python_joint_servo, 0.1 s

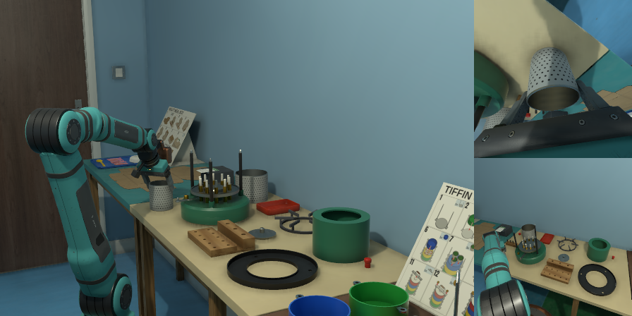R joints -30 -25 132 -5 45 10, 442 208 86, 44 19 -88, -39 92 0, 87. Camera -799 -1504 614, 68 71 -20, 72 -70 -2
arm.servo_j([-0.530, -0.438, 2.302, -0.084, 0.783, 0.170])
arm.gripper.move(0.087)

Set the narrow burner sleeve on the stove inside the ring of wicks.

arm.servo_j([-0.531, -0.440, 2.282, -0.082, 0.806, 0.169])
arm.gripper.move(0.077)
